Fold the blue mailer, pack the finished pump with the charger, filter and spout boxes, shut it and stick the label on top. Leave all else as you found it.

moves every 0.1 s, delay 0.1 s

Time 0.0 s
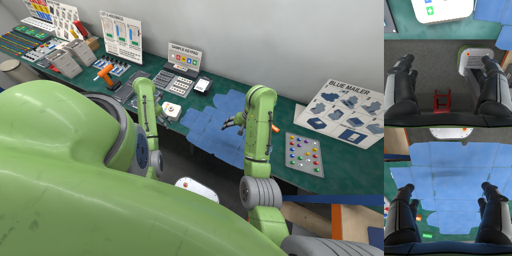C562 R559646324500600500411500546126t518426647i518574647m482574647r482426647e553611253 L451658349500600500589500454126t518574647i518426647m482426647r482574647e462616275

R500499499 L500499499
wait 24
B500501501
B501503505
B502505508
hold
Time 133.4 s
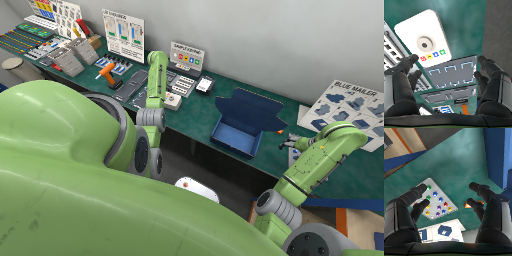C562 R624652297511599509438500579082t518451646i518549646m482549646r482451646e567619240 L448657398484598508436496423114t518565647i518435646m482435647r482565646e462605315

L481499513505492500500
L493498505
hold
L502499499501500501500
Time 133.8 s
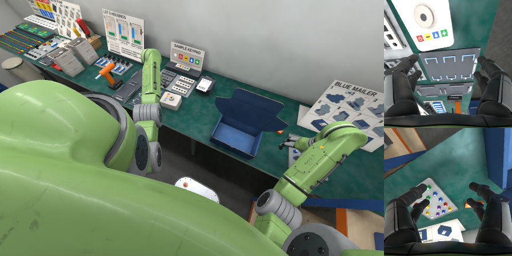C562 R624652297511599509438500579082t518451646i518549646m482549646r482451646e567619240 L442657403484598511444500417114t518565647i518435646m482435647r482565646e458604319

hold
hold
hold
L499499499
R500499497
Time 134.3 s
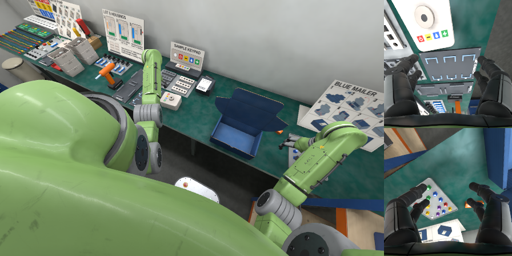C562 R624652297511599509438500579082t518451646i518549646m482549646r482451646e567619240 L442657403483598512444500417114t518565647i518435646m482435647r482565646e458604319

hold
R501500498
hold
hold
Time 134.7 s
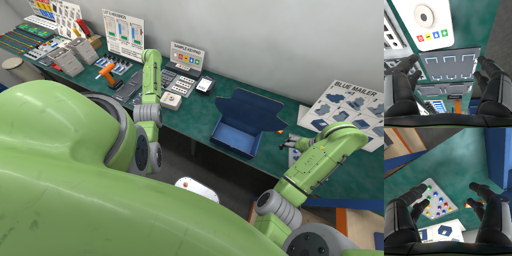C562 R624652297511599509438500579082t518451646i518549646m482549646r482451646e567619240 L442657403483598512444500417114t518565647i518435646m482435647r482565646e458604319

B501499501
B505494504
B512484510
L502499499 B519473517
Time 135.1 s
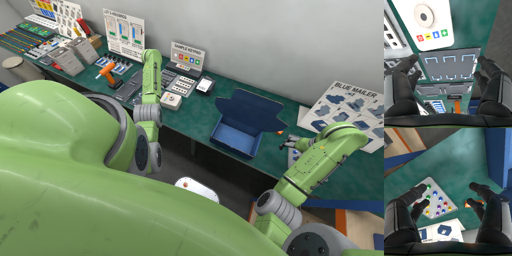C562 R625651297511599509438500579082t518451646i518549646m482549646r482451646e568619240 L442657403483598512444500417114t518565647i518435646m482435647r482565646e459604320

L505498499 B526463522
B532456526
B536452529
B537451530
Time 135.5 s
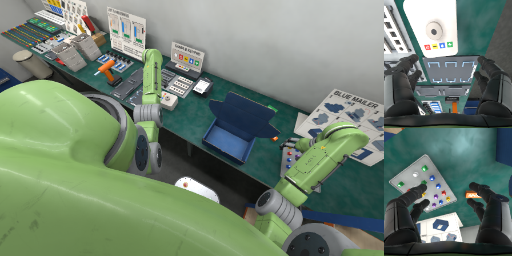C562 R625652297511599509438500579082t518451646i518549646m482549646r482451646e565619239 L442656403483598512444500417114t518565647i518435646m482435647r482565646e457604320

B536452530
B533455529
B529460525
B524468520
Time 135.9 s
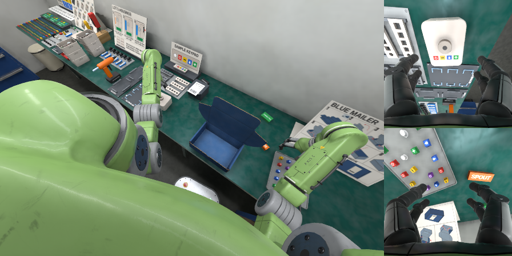C562 R623652297511599509438500579082t518451646i518549646m482549646r482451646e564619239 L441657403483598512444500417114t518565647i518435646m482435647r482565646e456604319

B517477514
B509487508
hold
hold
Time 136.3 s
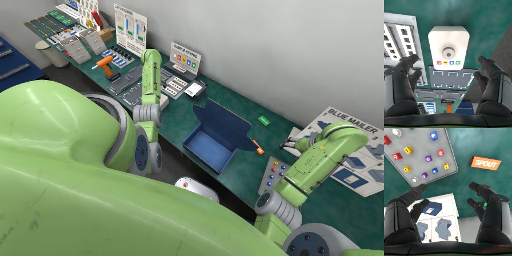C562 R623652297510599509438499579082t518451646i518549646m482549646r482451646e565619239 L440656403482598512444500417114t518565647i518435646m482435647r482565646e456604319

hold
hold
hold
R503501500
